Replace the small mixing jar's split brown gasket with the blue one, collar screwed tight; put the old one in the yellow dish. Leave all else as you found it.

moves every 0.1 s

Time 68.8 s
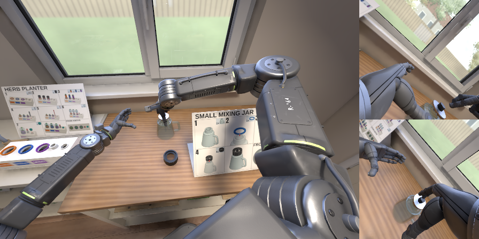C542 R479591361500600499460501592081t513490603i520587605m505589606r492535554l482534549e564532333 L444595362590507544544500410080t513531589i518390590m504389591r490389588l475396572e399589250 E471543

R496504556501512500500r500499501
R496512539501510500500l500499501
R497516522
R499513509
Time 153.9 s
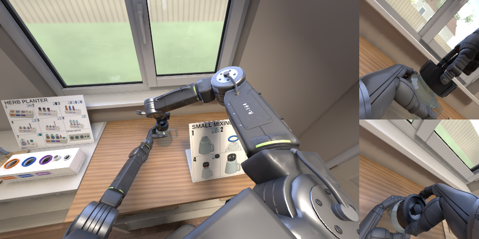C542 R475617374498600498533503594067t512500605i520579605m505579605r492534548l482534544e535541337 L474632375586507550550501414080t513510603i518417605m503415606r490413603l477412586e443606263 E471543

R499498499501556498500e434483482
Rr500501499l500501499
R499499499501514499500
hold
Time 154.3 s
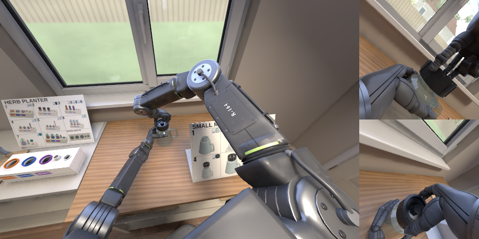C542 R475616375499600500573501569067t513499605i520579606m505578605r491535547l482535543e520536333 L474632375586506550550501414080t513510603i518417605m503415606r490413603l477412586e443606263 E471543

hold
R499499499
hold
Rt501509501i500496501m500496500r500501500
R499498499t500501500i500499500m500499500r500501500
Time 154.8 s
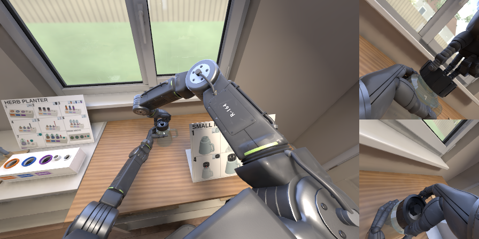C542 R475616375499600500574501568067t512499605i520579606m504578605r492536547l482535543e519536333 L474632375586507550550501414080t513510603i518417605m503415606r490413603l477412586e443606263 E471543

R499498499500491499500t500499500i500501500m500501500r500499500
R499498499500472499500t501499500i500502500m500502500r500499500e514489502 Lt497465501i499526501m501516501r501508501l499501501
R500498498500454499500t501498500i500502500m500502500
R500499497499442500500t500498500i500503500m500503500e550495510
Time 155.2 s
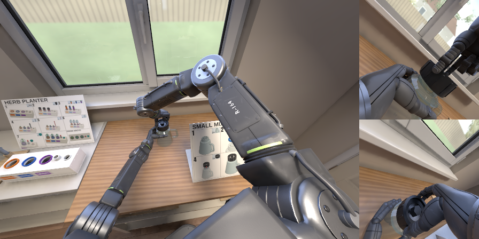C542 R475616375500600500549500587073t513496604i520581606m504581606r492535547l482535543e523533333 L474632374586507550550501414080t513510603i518417605m504415607r490413603l477412586e443606263 E471543

R500499497499436500500t500493499i500507499m500509500r500500502l500499502e566514514
R499498498499434501500i500507499m501508500r500499503e575527513
R500497499500434501500t500496499r500499506l501499505e571530508
R501497500501434501500l500500503
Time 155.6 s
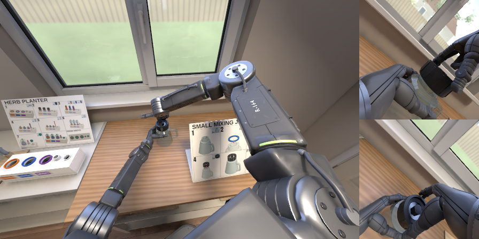C542 R474616374501600498479502598081t513490603i520589604m505589606r492534552l482533546e544538337 L474632374586507550550501414080t513510603i518417605m504415607r490413603l477412586e443606263 E471543

R501498500501435501500l500500502
R501499499501437501500m500501500r500500502l500500501e536511497
R500498499500439502500r500500502l500500501
R499497501500442503500l500500501e517520499
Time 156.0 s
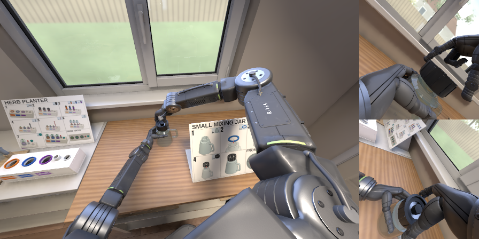C542 R475616374503600499421503561081t513490603i520589604m505590606r492534554l482533548e557542337 L474632374586507550550501414080t513510603i518417605m504415607r490413603l477412586e443606263 E471543

R499497502500443503500l500500501e512533500
R499497502500442503500r500500501l501499502
R500498500500439502500l501500501
R499498499499436503500l500500501
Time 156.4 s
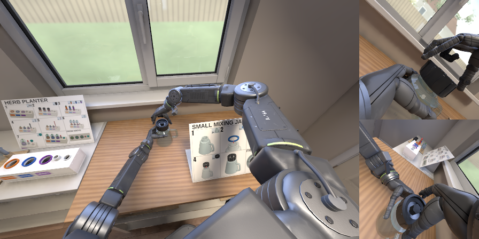C542 R475615375503600501400503502081t513490603i520589604m505590606r492534556l482533549e558552337 L474632374586507550550501414080t513510603i518417605m504415607r490413603l477412586e443606263 E471543

R499498498499435503500e454524505
R498498497499449503500
hold
hold
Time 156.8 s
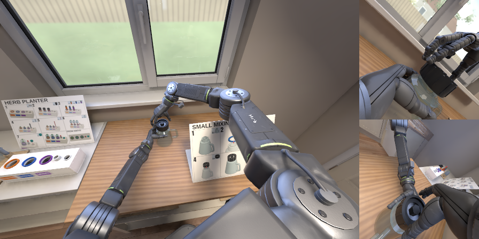C542 R475615374500600500412500452081t513490603i520589604m505590606r492534556l482533550e547559338 L474632374586507550550501414080t513510603i518417605m504415607r490413603l477412586e443606263 E471543

R500499498500496500500l501500500
hold
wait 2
Li499527501m500516500l501501500
hold
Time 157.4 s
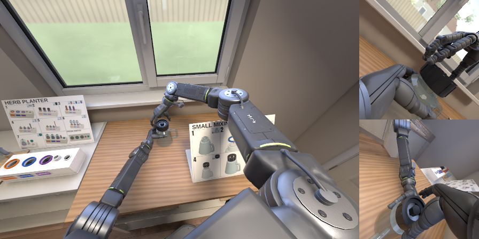C542 R475615374500600500413500450081t513490603i520589604m505590606r492534556l482533550e546559338 L474632374586507550550501414080t513510603i518417605m504415607r490413603l477412586e443606263 E471543

R500500500 Lt498465501l500499500
hold
hold
hold
R499500499t500501501i500499501m500498500
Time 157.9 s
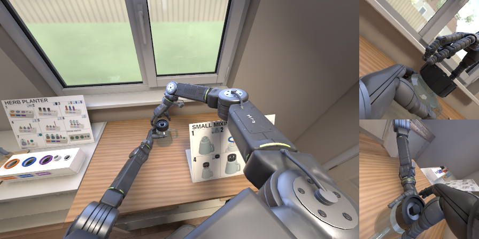C542 R475616375500600500413500450081t513490603i520589604m505590606r492534556l482533550e546559338 L474632374586507550550500414080t513510603i518417605m504415607r490413603l477412585e443606263 E471543

R499501499t500507501i500493501m500493500
R499502498t500512501i500488501m500488500
R500502498t500512501i500494500m500489500
Rt500506501i500496500m500496500
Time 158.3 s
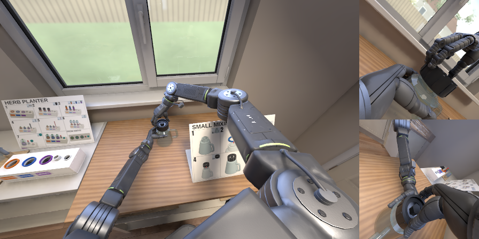C542 R475616375500600500413500450071t512496605i520580605m505579606r492534556l482533550e545559338 L474632374586507550550500414080t513510603i518417605m504415607r490413603l477412585e443606263 E471543

R500501499500504500500t500496499i500499500m500500499
R500501499500523499500t500499500i500496501m500497500r500500499
R500500499500545499500t500506502i500494501m500494500r500500497l500500498e536486498
R501500499501559499500t500512503i500493501m500494500
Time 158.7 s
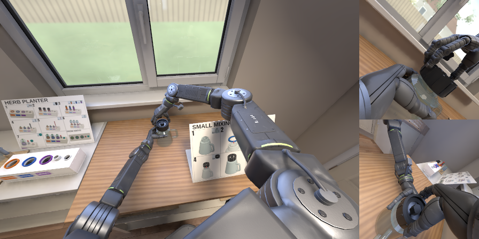C542 R475617375502600501405502468070t512496605i520579606m505579605r492534555l482533549e551558338 L474632374586507550550500414080t513510603i518417605m504415607r490413603l477412585e443606263 E471543

R501499499501564501500m500494500l500500498
R500500498501562502500t500511502i499492501m500492500r500500498l500500498e516462497
R500500497500558503500i499491500r500500498e506468498
R500500496500555502500r500500498l501500498e501483499
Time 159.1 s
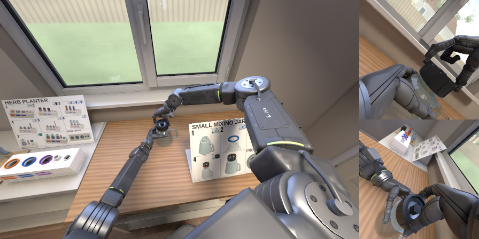C542 R475617375503600500407502536069t512497605i520579606m505578605r492533552l482533547e558547337 L474632375586506550550500414080t513510603i518417605m504415607r490413603l477412585e443606263 E471543

R500500497500559502500i499492500r500500498e495499501
R500500498501566501500
R499499499502572501500t504510502i499491501r500500498l500500498
R499499500503575501500e455501505
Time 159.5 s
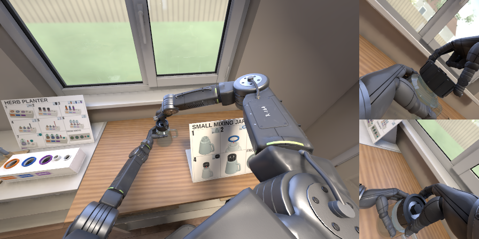C542 R475617374501600497451503587069t511498605i520579605m505579605r492533550l483533545e555547337 L474632374586507550550500414080t513510603i518417605m504415607r490413603l477412585e443606263 E471543

R499500499503576500500e440493503
R499500498502576499500e427481498
R499500498502575498500r500501499l500501499e420476491
R499500498501574498500e415472482
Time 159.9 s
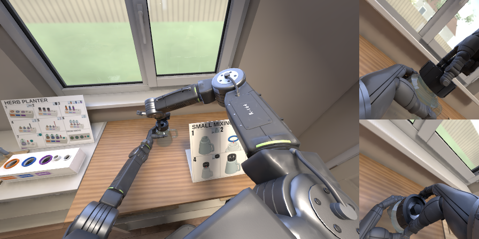C542 R475617375499600498531502595069t512496605i520578606m505578605r492533548l482534544e536542337 L474632375586507550550500414080t513510603i518417605m504415607r490413603l477412585e443606263 E471543

R499499499502557498500e431479481
R498498499502535499500
Ri499493500m500494499r499501499l500501500
hold
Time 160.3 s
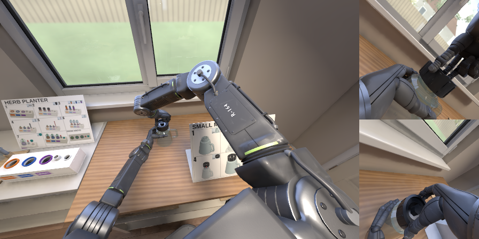C542 R475617375499600500573501569069t511496605i520578606m505578605r492534548l482535543e520536333 L474632375586506550550500414080t513510603i518417605m504415607r490413603l477412585e443606263 E471543

hold
Rt504512502m500494500r500501500
Rt503507502i500496501m500496500
R499498498500500499500t500501500i500499500m500499500r500499500
R499497498500491499500t500499500i500501500m500501500r500499500
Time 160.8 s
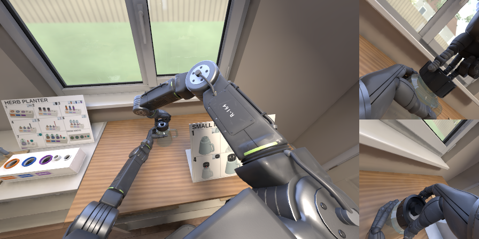C542 R475617375499600500574501568070t511496605i519578606m504578605r492535547l482535543e519536333 L474632375586507550550500414080t513510603i518417605m504415607r490413603l477412585e443606263 E471543

R499497499500470499500t500499500i500501500m500502500
R500497499500449499500t500498499i500502500m500502500 Lt499465501r500509502
R500499497499434500500t500497499i500502500m500502500e558499512
R500499497499427500500t501497499i500508499m500509500r500500502l500499502e574517514
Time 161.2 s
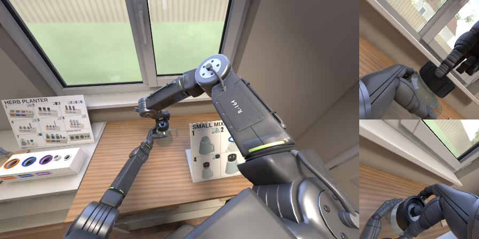C542 R475616375500600500538500593074t511494604i519581605m504581605r492534547l482535543e529533334 L474632375586506550550500414080t513510603i518417605m504415607r490413603l477412585e443606263 E471543

R500499497500425501500t501497499i500508499m501509500r500499503e581528511
R501498499501425501500t501497499r500499506l500498505e573528505
R501497499501425501500l500499503
R501498499500427501500l500500503
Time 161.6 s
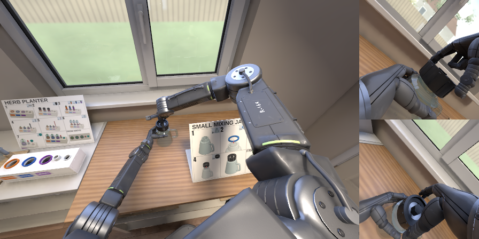C542 R474616374502600498457502590081t512490603i519589604m505589605r492533553l482533547e551540337 L474632374586507550550500414080t513510603i518417605m504415607r490413603l477412585e443606263 E471543

R501497500500433502500r500500502
R500497501501440503500
R499496503501443503500l501500501
R499497502500442503500l501499502
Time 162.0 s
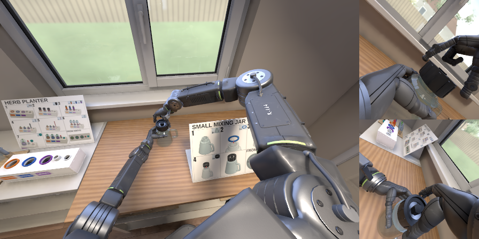C542 R475616374503600499409503541081t512490603i519589604m505589605r492533555l482534549e558544337 L474632375586507550550500414080t513510603i518417605m504415607r490413603l477412585e443606263 E471543

R499497501499438503500r500501501l500500501
R499498499499433503500l500499501
R498498497499434504500
R498498497499451503500
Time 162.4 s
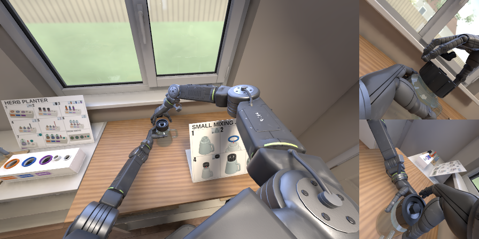C542 R475616375502600501404502472081t512490603i519589604m505589605r492534556l482533550e551556338 L474632374586507550550500414080t513510603i518417605m504415607r490413603l477412585e443606263 E471543

hold
R500499497499489501500
hold
R500499498
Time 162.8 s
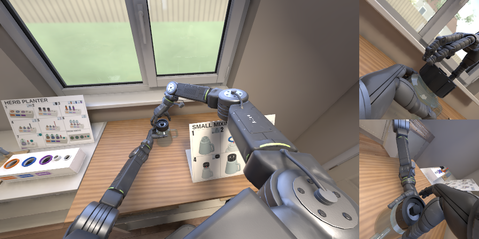C542 R475616374500600500413500450081t512490603i519589604m505589605r492534556l482532550e546559338 L474632374586507550550500414080t513510603i518417605m504415607r490413603l477412585e443606263 E471543

hold
hold
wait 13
R500500499t500510502i500492501m500495500
R500501499i500487501m500489500
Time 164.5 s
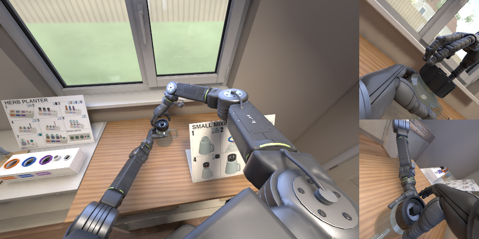C542 R475616374500600499413500450078t512495604i519583605m505587605r492534556l482532550e546559338 L474632374586507550550500414080t513510603i518417605m504415607r490413603l477412585e443606263 E471543

R499502499i501494500m500488500
R499502499t500504500i501496500m500495500
Rt500499500i500499500
R500501499501504500500t500505501i500496501m500499500r500500499l500500499e501497501
